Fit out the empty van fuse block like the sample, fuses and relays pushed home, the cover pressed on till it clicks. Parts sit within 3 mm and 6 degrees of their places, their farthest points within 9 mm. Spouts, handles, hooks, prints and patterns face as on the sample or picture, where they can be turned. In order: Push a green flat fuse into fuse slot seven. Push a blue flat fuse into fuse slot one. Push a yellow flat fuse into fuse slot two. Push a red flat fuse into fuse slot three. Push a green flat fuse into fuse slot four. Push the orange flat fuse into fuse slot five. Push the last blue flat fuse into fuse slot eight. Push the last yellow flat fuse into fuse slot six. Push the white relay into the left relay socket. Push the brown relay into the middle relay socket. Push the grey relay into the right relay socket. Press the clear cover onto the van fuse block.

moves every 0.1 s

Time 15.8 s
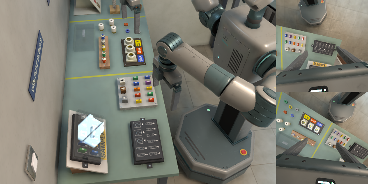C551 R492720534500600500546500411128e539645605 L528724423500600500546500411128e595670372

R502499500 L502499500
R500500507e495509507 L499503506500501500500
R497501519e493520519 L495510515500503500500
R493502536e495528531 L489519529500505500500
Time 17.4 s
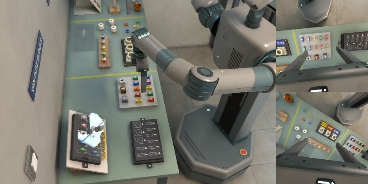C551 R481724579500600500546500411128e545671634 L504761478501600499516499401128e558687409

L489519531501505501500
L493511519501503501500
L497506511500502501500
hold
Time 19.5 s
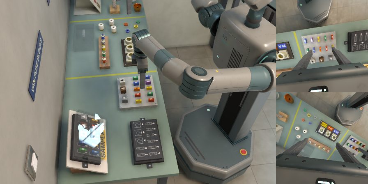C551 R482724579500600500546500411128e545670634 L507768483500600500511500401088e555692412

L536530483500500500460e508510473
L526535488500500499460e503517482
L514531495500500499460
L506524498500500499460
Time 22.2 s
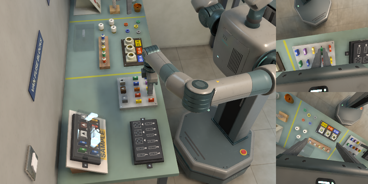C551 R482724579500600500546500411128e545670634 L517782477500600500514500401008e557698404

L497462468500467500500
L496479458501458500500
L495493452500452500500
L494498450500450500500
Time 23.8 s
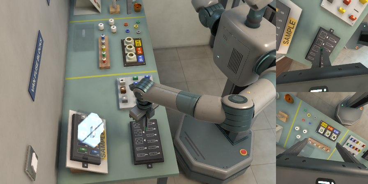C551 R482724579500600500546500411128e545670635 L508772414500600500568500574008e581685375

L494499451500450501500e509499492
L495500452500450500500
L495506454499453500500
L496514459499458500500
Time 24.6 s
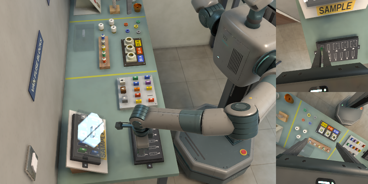C551 R482724579500600500546500411128e545671635 L505780391500600500489500599008e584688371

L502505500
L502502499500500500500
hold
hold
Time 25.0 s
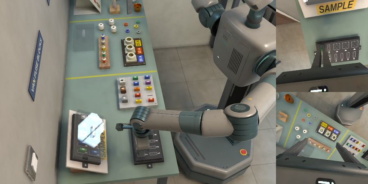C551 R482724579500600500546500411128e545671635 L505782391500600500488500599008e584689371

L501499500
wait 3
L501499500
hold
hold
L502501501
L502502502
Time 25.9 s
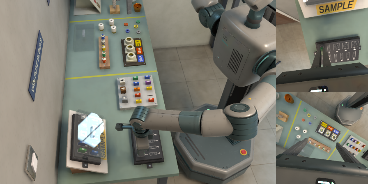C551 R482724579500600500546500411128e545671635 L505782391500600500488500599008e584689371

L502503502
hold
hold
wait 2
L502501499
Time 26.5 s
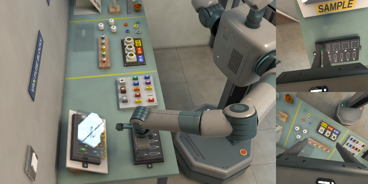C551 R482724579500600500546500411128e545671635 L505783391500600500488500599008e584690371

L502503499
L502507499
L501508499
L501507499
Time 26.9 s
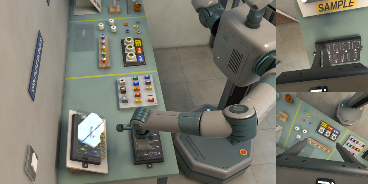C551 R482724579500600500546500411128e545671635 L505784391500600500488500599008e584691371

hold
hold
hold
L502508500
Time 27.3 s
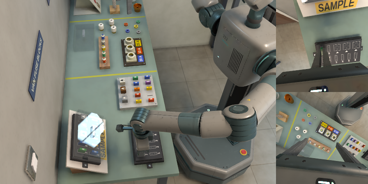C551 R482724579500600500546500411128e545670634 L505785391500600500489500599008e584691371

L502513500
L502518500
L502520500
L502522500
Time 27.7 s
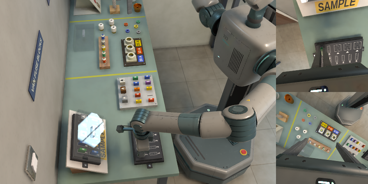C551 R482723580500600500546500411128e545670634 L505787391499600499488501599008e583692370

hold
L502511500
L502504500e499498502
L502503500e499498502
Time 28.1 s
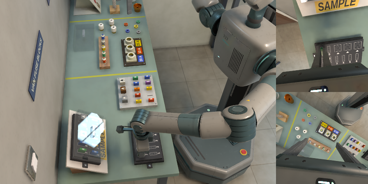C551 R482724579500600500546500411128e545670634 L505787391500600500488500599008e583692371

L502502500
hold
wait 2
L502500500
L502499500
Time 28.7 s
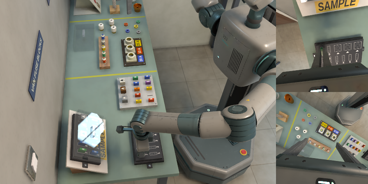C551 R482724579500600500546500411128e545670634 L505787391500600500488500599008e583691371

L502498500
hold
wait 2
L502498500500500499514
hold
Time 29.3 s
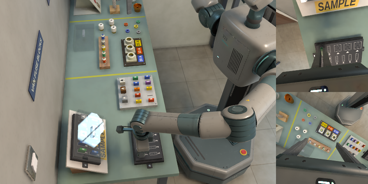C551 R482724579500600500546500411128e545671635 L505787391500600500489500599016e583691371

hold
hold
L501498500
L501486500
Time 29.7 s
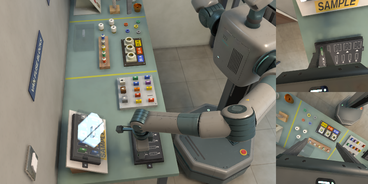C551 R482724579500600500546500411128e545671635 L505787391501600500489500599022e583691371

L501472503
L503461517
L505459534
L506471553
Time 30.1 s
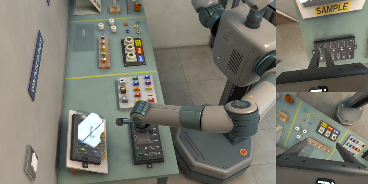C551 R482723579500600500546500411128e545671635 L505776396500600500488500599022e584685372

L506484564
L507496569e481486527
L507500571e479487530
L508500571e478488533
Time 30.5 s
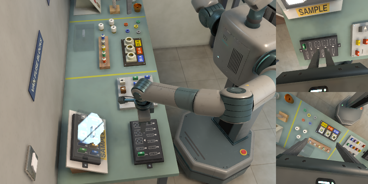C551 R482724579500600500546500411128e545670635 L507772419500600499488501599022e579679381

L508499572
L508499572
L507499572
L507499571
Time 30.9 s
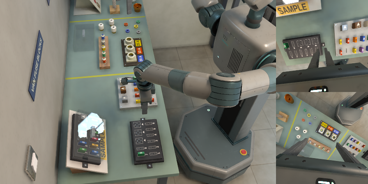C551 R482724579500600500546500411128e545670634 L509772444501600499488501599022e571675394

L507499571
L507499571
L508499571e479496551
L507499572
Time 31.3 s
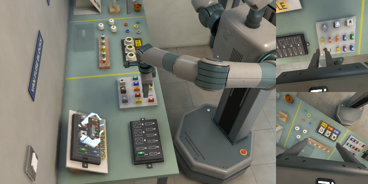C551 R482724579500600500546500411128e545670634 L511772468501600499488501599022e563673410

L507499572
L507500572
L507501570
L507509563
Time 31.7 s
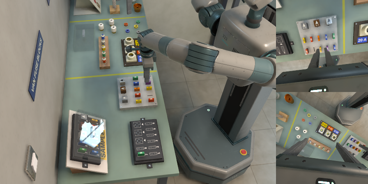C551 R482724579500600500546500411128e545670634 L512772493501600499488501599022e557673429

L506518554
L505524535
L503524517501500501500
L502518503
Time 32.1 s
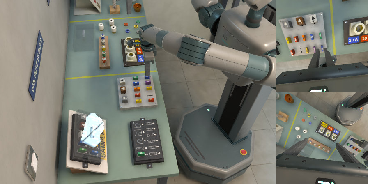C551 R482724580500600500546500411128e545670634 L514780508501600499488501599022e554678441

L501512499
hold
hold
hold
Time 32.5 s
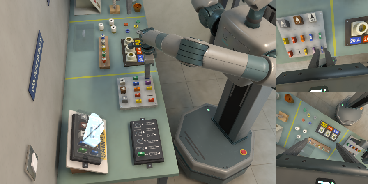C551 R482724579500600500546500411128e545670634 L514783508500600500489500599022e553679441

hold
hold
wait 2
L502507499
L502514500
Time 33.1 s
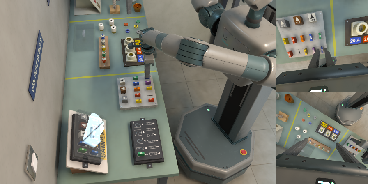C551 R482724579500600500546500411128e545670634 L513783508500600500488500599022e553680441

L503519500
L502515500e495514501
L502509499e496511500
Le497509499
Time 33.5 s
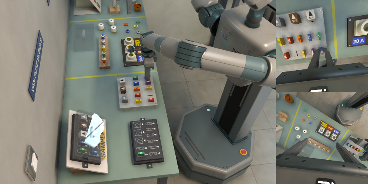C551 R482724579500600500546500411128e545670634 L514789508500600500489500599022e551683441

L501500499
L501499500500500500478
hold
hold
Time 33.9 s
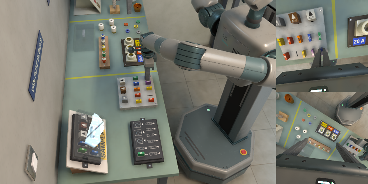C551 R482724579500600500546500411128e545670634 L514789508500600500489500599008e551684441

hold
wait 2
L502486499
L502471497
L501455488
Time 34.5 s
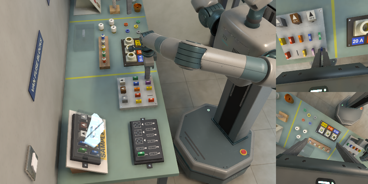C551 R482724579500600500546500411128e545670634 L514786508500600500489500599008e552682440

L502451474
L503462455
L504479440
L504492431
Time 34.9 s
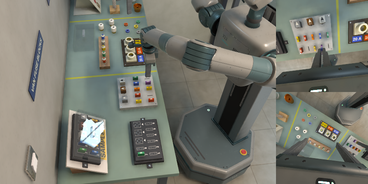C551 R482724579500600500546500411128e545670634 L514772495500600500489500599008e557674428

L504498428
L504499428
L504500428e521499448
L504499428
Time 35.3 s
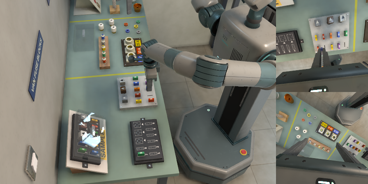C551 R482724579500600500546500411128e545670634 L515772471500600501489499599008e564673408

L504499427
L504499428
L504500428
L504499428
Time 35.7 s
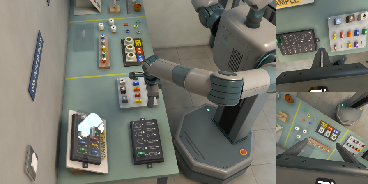C551 R482724579500600500546500411128e545670635 L516772446500600501489499599008e574674390

L504499427
L504499428e529508463
L504499428e529508466
L504499428
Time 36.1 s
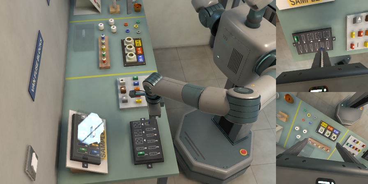C551 R482724579500600500546500411128e545670635 L517772421500600501489499599008e585677376

L504500429
L503506433
L503514441
L503521460
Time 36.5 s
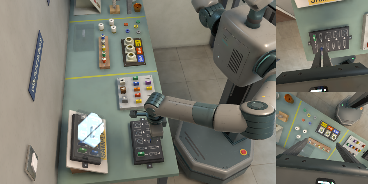C551 R482723579500600500546500411128e545670635 L518774398500600501489499599008e594682366

L502522479
L501517494
L501511499
hold
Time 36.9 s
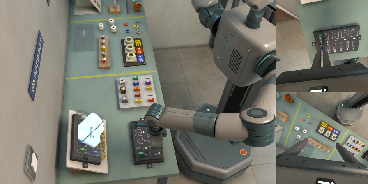C551 R482724579500600500546500411128e545670635 L518781393500600500489500599008e594686364

L502502500
hold
hold
hold
L501503500
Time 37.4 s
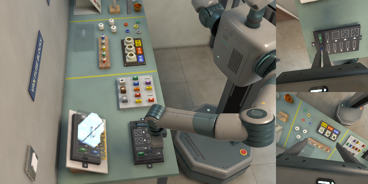C551 R482724579500600500546500411128e545670635 L519781393500600500489500599008e594686364

L501506500
L501510500e495504502
L501510500
L501508500
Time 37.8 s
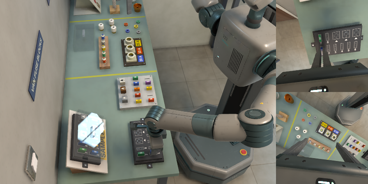C551 R482724579500600500546500411128e545670635 L519784393500600500489500599008e593687364

hold
hold
hold
L502507500
L502512500
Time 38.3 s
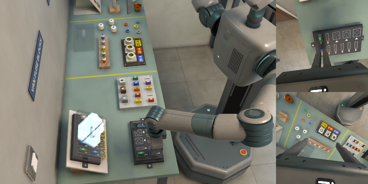C551 R482724579500600500546500411128e545670635 L518785393500600500489500599008e593688364

L502517500
L502519500
L502520500
hold
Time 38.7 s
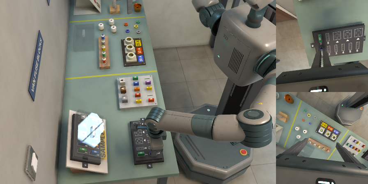C551 R482723580500600500546500411128e545670634 L518787393500600499489501599008e592689364

L502508500
L502500500
L502498500
L502497500
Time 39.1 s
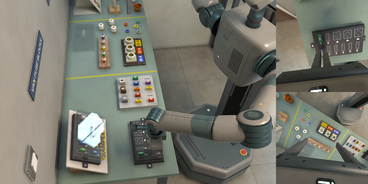C551 R482724579500600500546500411128e545670634 L518787393500600500489500599008e593689364

hold
hold
hold
L502499500
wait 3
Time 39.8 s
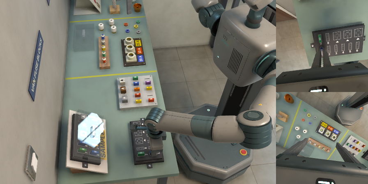C551 R482724579500600500546500411128e545670635 L518787393500600500489500599008e593689364

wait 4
L502499500500500500514
hold
hold
hold
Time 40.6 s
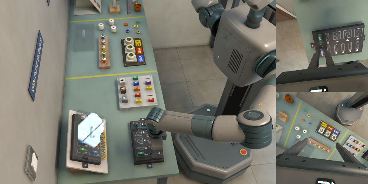C551 R482724579500600500546500411128e545670635 L519787393500600500489500599022e593689364

hold
L501491500
L501477500
L499464510
L496458524
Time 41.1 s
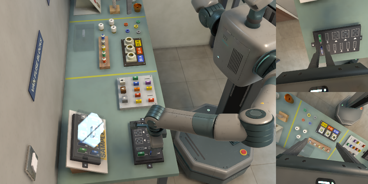C551 R482724579500600500546500411128e545670635 L518781393500600500489500599022e594686364

L492466543
L489479556
L487492564e466490534
L486498567e464492538
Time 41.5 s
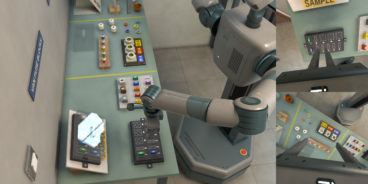C551 R482724579500600500546500411128e545670635 L515772410500600500489500599022e587680372

L486499568e464493540
L487499567e465497541
L487499567e465499543
L487500567e466501545
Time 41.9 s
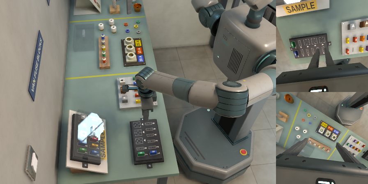C551 R482724579500600500546500411128e545670634 L509772434500600499489501599022e575678386

L486499568e467501548
L487499568e469503549
L488506563e471508547
L490517553e474514541
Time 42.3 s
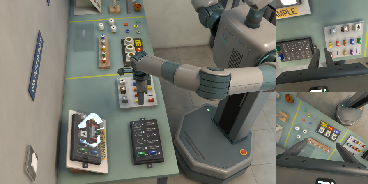C551 R482724579500600500546500411128e545670634 L504772457501600499489501599022e564678403

L493524536
L497525519
L500520506
L502514500
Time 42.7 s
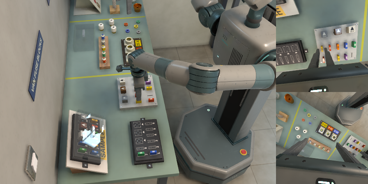C551 R482724579500600500546500411128e545670634 L502781466500600500489501599022e559683410

L502507499
hold
hold
L501499500
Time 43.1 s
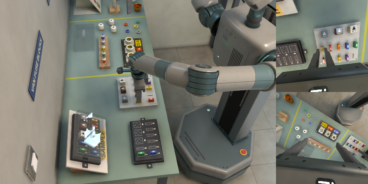C551 R482724579500600500546500411128e545670634 L502783466500600500489500599022e558684410

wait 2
L501504500
L502511500
L502517500
L502517500
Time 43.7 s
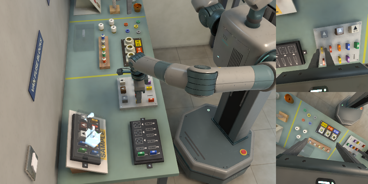C551 R482724579500600500546500411128e545670634 L502786466500600500489500599022e557686410

L502512500
L501506499
hold
L501500500500500500478
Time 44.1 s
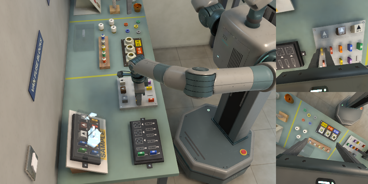C551 R482724579500600500546500411128e545670634 L502789466500600500489500599022e557688410

L502499500
hold
hold
L501499499
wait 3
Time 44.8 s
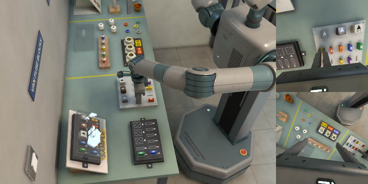C551 R482724579500600500546500411128e545670634 L502789466500600500489500599008e557688410

L501487500
L502474499
L503458492
L506452482
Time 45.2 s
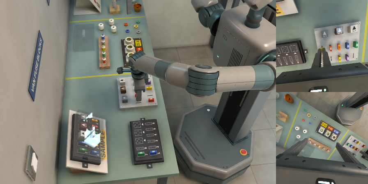C551 R482724579500600500546500411128e545670634 L502780465500600500489500599008e558684410

L509460464
L513475449e524486464
L515490439e526493458
L516497436
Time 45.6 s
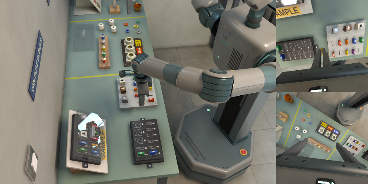C551 R482724579500600500546500411128e545670634 L506772448500600500489500599008e567678398

L516499436
L516499436
L516499436
L516499435
